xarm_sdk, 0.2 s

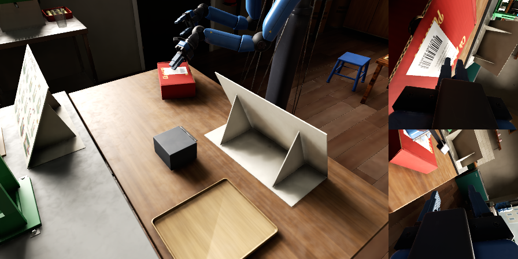R 503 -199 196, 84 50 -22, 34 -17 92, 60. L 633 57 101, 78 36 -51, 46 21 86, 12. Base. Camera 984 1235 676, -29 -72 -63, -93 37 0
right.set_servo_cartesian([503.1, -199.3, 195.8, 103.3, -18.2, 116.4])
right.set_gripper_position(545)
left.set_servo_cartesian([632.6, 57.1, 100.6, 120.7, 0.0, 114.9])
left.set_gripper_position(111)
base.move(0.0, 0.0, 0.0)

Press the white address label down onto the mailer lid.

right.set_servo_cartesian([503.4, -199.5, 195.8, 103.3, -18.2, 116.6])
left.set_servo_cartesian([650.8, 53.2, 100.0, 120.7, -0.1, 114.9])
base.move(0.2, 0.0, 0.0)
